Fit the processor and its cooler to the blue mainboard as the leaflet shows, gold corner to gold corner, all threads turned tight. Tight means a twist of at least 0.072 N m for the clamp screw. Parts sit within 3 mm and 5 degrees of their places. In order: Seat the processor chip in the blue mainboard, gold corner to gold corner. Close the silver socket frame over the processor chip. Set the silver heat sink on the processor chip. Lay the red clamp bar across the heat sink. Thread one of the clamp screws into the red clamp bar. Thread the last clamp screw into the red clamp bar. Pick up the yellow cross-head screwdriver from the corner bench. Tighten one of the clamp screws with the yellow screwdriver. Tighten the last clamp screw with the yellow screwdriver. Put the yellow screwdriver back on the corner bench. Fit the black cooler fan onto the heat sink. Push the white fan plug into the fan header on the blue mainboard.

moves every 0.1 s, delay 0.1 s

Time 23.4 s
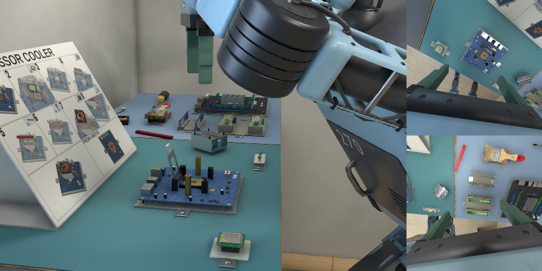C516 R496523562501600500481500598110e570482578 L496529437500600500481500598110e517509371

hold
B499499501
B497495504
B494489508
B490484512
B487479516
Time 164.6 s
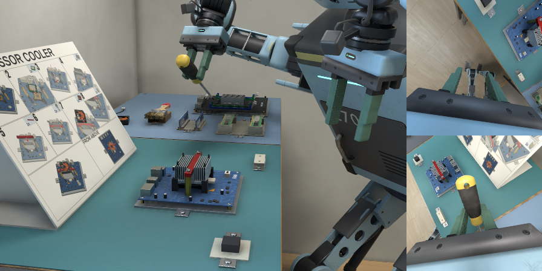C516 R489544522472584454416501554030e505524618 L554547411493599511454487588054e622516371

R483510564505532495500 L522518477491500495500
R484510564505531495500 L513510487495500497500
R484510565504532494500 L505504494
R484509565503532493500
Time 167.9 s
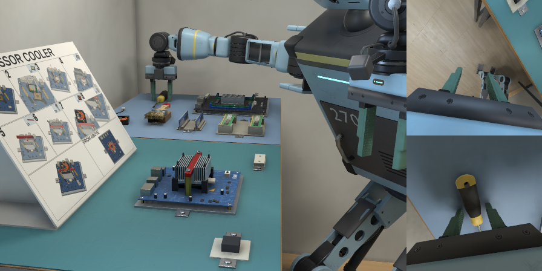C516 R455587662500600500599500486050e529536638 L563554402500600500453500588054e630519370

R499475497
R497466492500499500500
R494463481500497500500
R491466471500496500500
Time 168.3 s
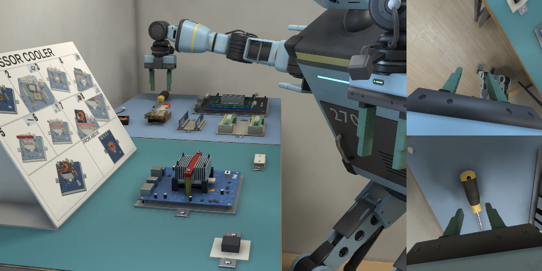C516 R455575659499600500599501487050e528535637 L563554402500600500453500588054e630519370

R487475458500496500500
R483487449500496500528
R481496444500495499500
R481499442499495499500
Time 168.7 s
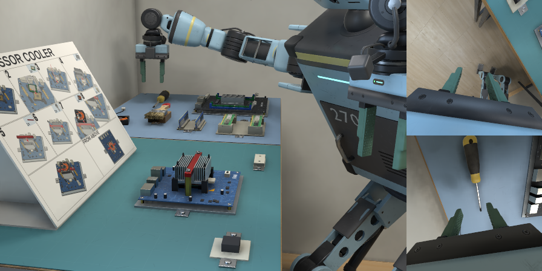C516 R449566641499600501600501493061e524533635 L563554402500600500453500588054e630519370

R481500441499495500500
R481500440499496500500e480494485 Le500500501
R481500441500496500500
R481499441500495500500
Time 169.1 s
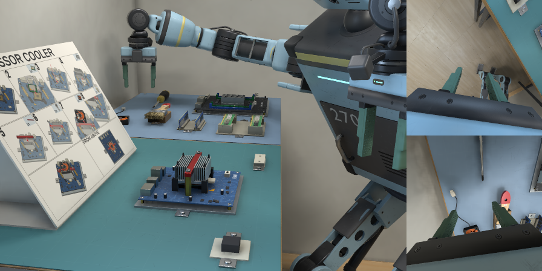C516 R441566615500600500600500500078e516532629 L563554402500600500453500588054e630519370

R482504442499495500500
R483508446499496500500
R485517454500496500500
R488526464500496500500
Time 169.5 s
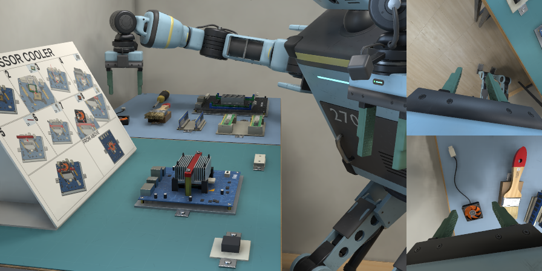C516 R434568591500600500600500506078e505530619 L563554402500600500453500588054e630519370

R492527477500497500500
R496521487499498500500
R498511495
hold
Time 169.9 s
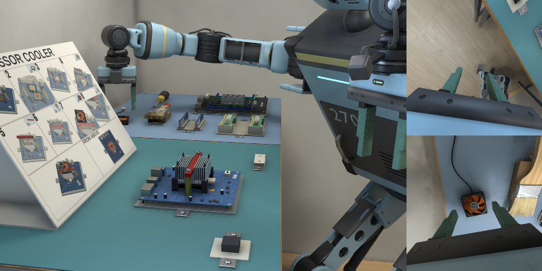C516 R431579582500600500599500510078e501533614 L563554402500600500453500588054e630519370

R500500500
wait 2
R500503500
R500506500
R501511500501499500500
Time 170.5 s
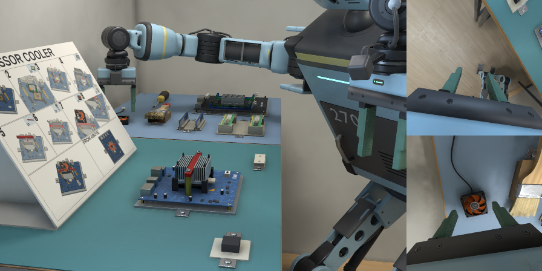C516 R431579582500600500599500510078e501533614 L563554402500600500453500588054e630519370

R501515499
R500515499
R500512500
R500508500e501499501
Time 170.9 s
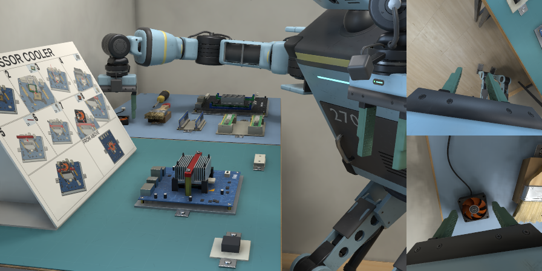C516 R431585581500600500599500511078e501535614 L563554402500600500453500588054e630519370

R500504500
hold
R500501500
R500500500500500500460
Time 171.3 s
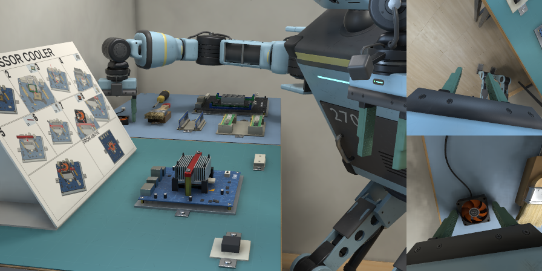C516 R431587581500600500599500511078e501535614 L563554402500600500453500588054e630519370

R500500500500500500460
R500500500500500500460
R500500500500500500460
R500500500500500500490
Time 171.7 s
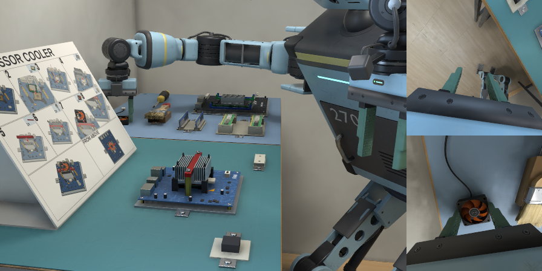C516 R431587581500600500599500511059e501535614 L563554402500600500453500588054e630519370

R500500500500500500490
R500500500500500500490
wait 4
R500494500
R501486502
R502472505
R504459509
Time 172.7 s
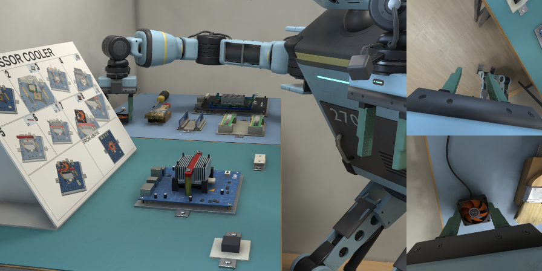C516 R431584582500600500599500511059e501534614 L563554402500600500453500588054e630519370

R505448513
R506443516
R507441517e502481499
R507442516e500477496
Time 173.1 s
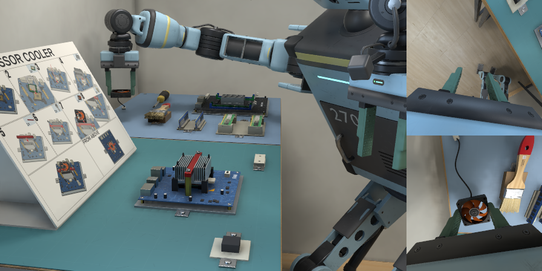C516 R433564587500600500599500511059e502529615 L563554402500600500453500588054e630519370

R506449513500499500500e500478495
R506457510500498500500e502476495
R508462504500493500500e508470498
R515469494501484500500e511472502
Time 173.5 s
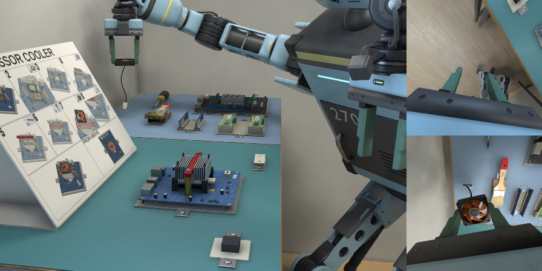C516 R436541593500600500599500513059e503519614 L563554402500600500453500588054e630519370

R522478481501473500500e513480506
R527489469500462500500e510492508
R530497461500456500500e506500507
R532500458500454500500e504502505
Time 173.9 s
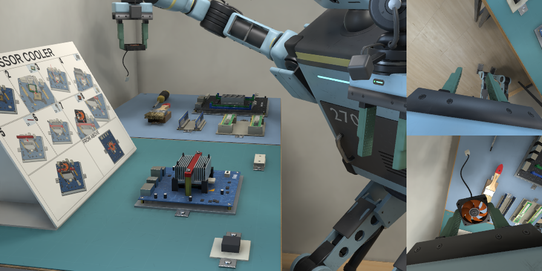C516 R444532586499600501588500548059e507511616 L563554402500600500453500588054e630519370

R532500458499454499500
R532500458499454499500
R532500457500454500500
R532500457500454500500e492502492
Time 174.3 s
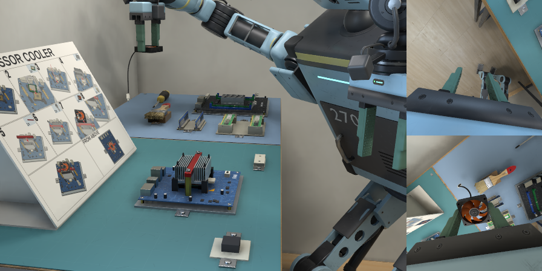C516 R458532568500600500537500593059e508511617 L563554402500600500453500588054e630519370

R532500457500453499500e488502487
R532501457500453499500e487502485
R533500457499454500500e489496483
R533500457499454500500e490491481
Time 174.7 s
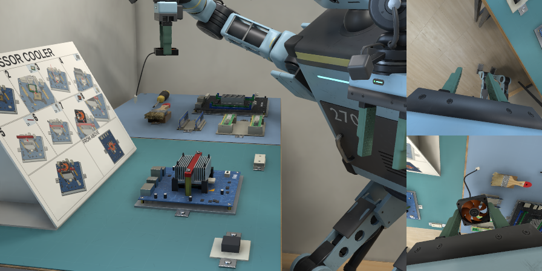C516 R472532551500600501469499595059e504511612 L563554402500600500453500588054e630519370

R532499458499454500500
R531500458500454500500
R529501457500454500500
R527500455500454500500e487490465
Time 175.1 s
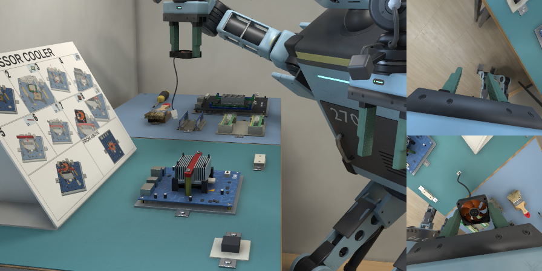C516 R486532533500600500416500554059e499508602 L563554402500600500453500588054e630519370

R524500453500454499500e488489461
R522500452500454500500e490488458
R520500452499454500500e491491455
R520499452499454500500e492495453
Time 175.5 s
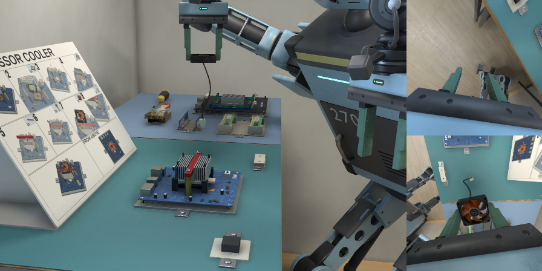C516 R497532513500600501401500488059e494503585 L563554402500600500453500588054e630519370

R520500452499454500500e494498450
R520500451499454500500e496501448
R519501452500455500500e499502448
R519502453500456501500e503501450
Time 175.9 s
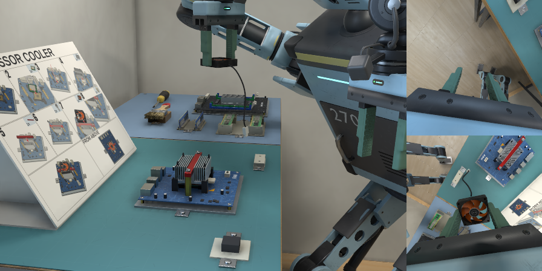C516 R506532492500600500431501428059e492502564 L563554402500600500453500588054e630519370

R517506456499462501500e506500456
R513513463499473500500e507498469
R508521470499484500500e505502476
R503527475499493500500e501510480
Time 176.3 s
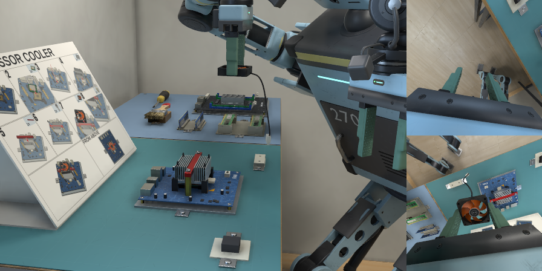C516 R513535474500600501478501402059e494502545 L563554402500600500453500588054e630519370

R497530479e499513484
R490528481500500500500
R483526482
R478525482
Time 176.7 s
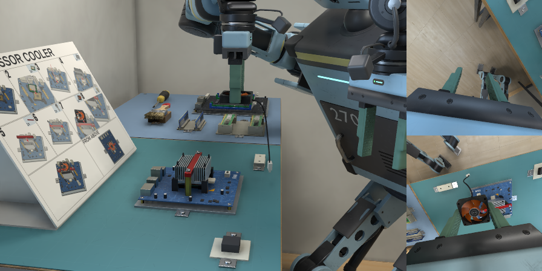C516 R513547464500600501485501401059e494506537 L563554402500600500453500588054e630519370

R475524483
R474524484
R474524484
R476523484
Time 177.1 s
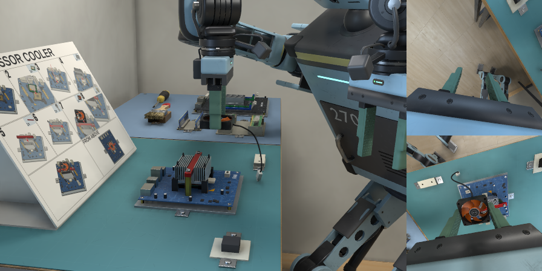C516 R503557456500600501485501401059e494514532 L563554402500600500453500588054e630519370

R480519487e503507489
R489509493e502502495
hold
hold
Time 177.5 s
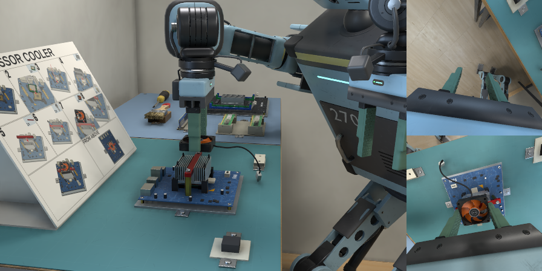C516 R494565451500600501485501401059e495518528 L563554402500600500453500588054e630519370

hold
hold
hold
R497503498
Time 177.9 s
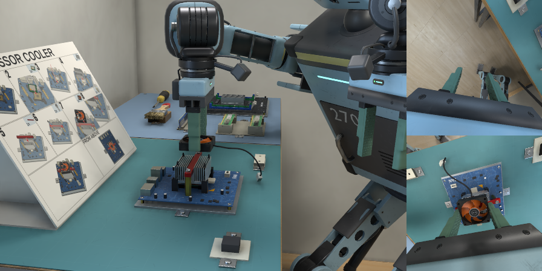C516 R494565451500600500485500401059e495518528 L563554402500600500453500588054e630519370

R494506496
R495506496
hold
hold
